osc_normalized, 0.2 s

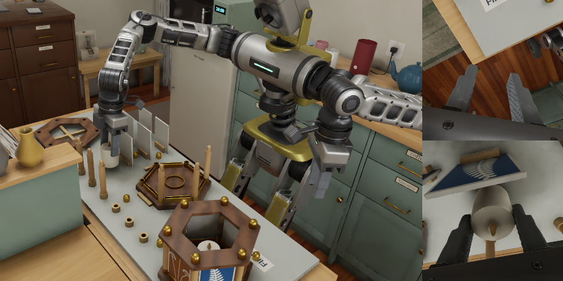R 544 -167 87, 8 0 -100, 0 100 0, 48. L 366 397 231, 0 0 -100, -65 -76 0, 38. Base. Camera 1009 726 735, -60 -61 -52, -75 66 8

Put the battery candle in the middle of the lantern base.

[0.001, 0.001, 0.250, -0.001, -0.001, 0.028, 0.35, 0.000, 0.000, 0.000, 0.000, 0.000, 0.000, 0.32, 0.000, 0.000, 0.000]
